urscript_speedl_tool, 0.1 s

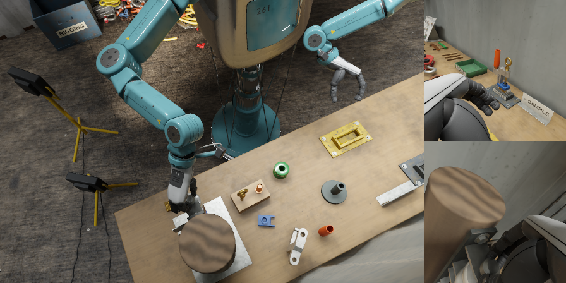R -118 743 181, 11 99 -7, -44 -1 -90, 19, tips 15 29 124, 21 64 125, 4 62 124. L 382 792 521, 4 70 -71, -100 0 -6, 61, tips 15 -9 124, 21 -85 125, 4 -85 125. Base. Camera 1050, -7 90 43, 100 8 0

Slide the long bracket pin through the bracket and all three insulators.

speedl(in_tool([0.001, 0.005, 0.006, -0.01, -0.03, -0.04]), a=5) # right
rq_move(243) # right
set_thumb([-0.016, -0.106, 0.035]) # right
set_index([0.004, 0.074, 0.028]) # right
set_middle([-0.002, 0.032, 0.015]) # right
speedl(in_tool([0.000, 0.000, 0.000, 0.00, 0.00, 0.00]), a=5) # left
rq_move(93) # left
set_thumb([0.000, 0.000, 0.000]) # left
set_index([0.000, 0.000, 0.000]) # left
set_middle([0.000, 0.000, 0.000]) # left
set_base([0.000, 0.000, 0.00])
